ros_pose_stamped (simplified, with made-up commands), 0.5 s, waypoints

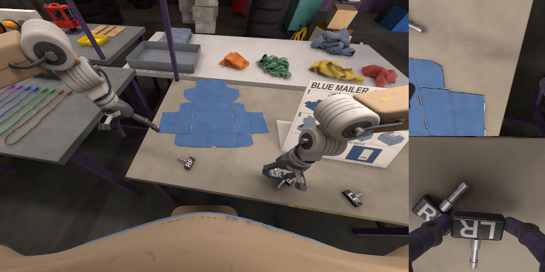R 267 -273 45, 0 1 -100, 19 98 1, 50, tips 0 -33 146, 0 34 146. L 406 251 132, 0 -21 -98, 0 98 -21, 126, tips 0 75 146, 0 -74 147. Base. Head 0 55. Camera 94 0 552, 57 0 -82, 0 -100 0
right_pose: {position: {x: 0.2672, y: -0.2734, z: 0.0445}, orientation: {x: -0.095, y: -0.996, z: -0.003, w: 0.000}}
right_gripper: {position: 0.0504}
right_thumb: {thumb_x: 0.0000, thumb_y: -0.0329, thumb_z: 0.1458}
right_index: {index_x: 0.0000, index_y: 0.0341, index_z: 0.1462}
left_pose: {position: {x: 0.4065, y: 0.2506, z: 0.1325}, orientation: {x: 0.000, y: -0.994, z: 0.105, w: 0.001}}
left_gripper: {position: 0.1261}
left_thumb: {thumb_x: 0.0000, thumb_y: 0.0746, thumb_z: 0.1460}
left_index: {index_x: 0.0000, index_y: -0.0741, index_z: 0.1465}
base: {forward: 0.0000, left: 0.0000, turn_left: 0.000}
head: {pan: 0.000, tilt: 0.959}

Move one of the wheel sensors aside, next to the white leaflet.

right_pose: {position: {x: 0.2917, y: -0.4046, z: 0.0493}, orientation: {x: -0.080, y: -0.997, z: 0.001, w: 0.001}}
right_gripper: {position: 0.0358}
right_thumb: {thumb_x: 0.0000, thumb_y: -0.0193, thumb_z: 0.1421}
right_index: {index_x: 0.0000, index_y: 0.0124, index_z: 0.1412}
left_pose: {position: {x: 0.4064, y: 0.2504, z: 0.1326}, orientation: {x: 0.001, y: -0.994, z: 0.105, w: 0.001}}
base: {forward: 0.0001, left: 0.0000, turn_left: 0.000}
